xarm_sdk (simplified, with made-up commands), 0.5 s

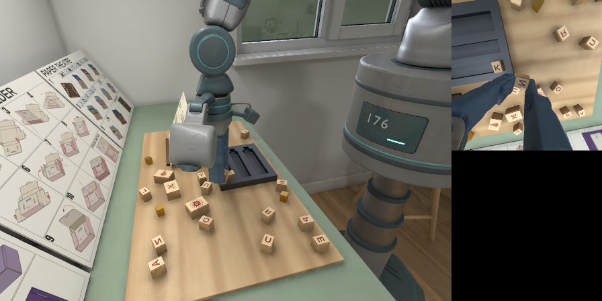R 572 -123 75, 5 6 -100, 69 72 8, 23. Base. Camera 768 242 381, -44 -74 -51, -84 53 -4
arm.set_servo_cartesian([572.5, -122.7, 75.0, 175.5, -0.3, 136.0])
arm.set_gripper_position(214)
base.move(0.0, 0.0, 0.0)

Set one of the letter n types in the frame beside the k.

arm.set_servo_cartesian([527.7, -182.9, 69.9, 173.5, -0.3, 86.1])
arm.set_gripper_position(130)
base.move(0.0, 0.1, 0.0)
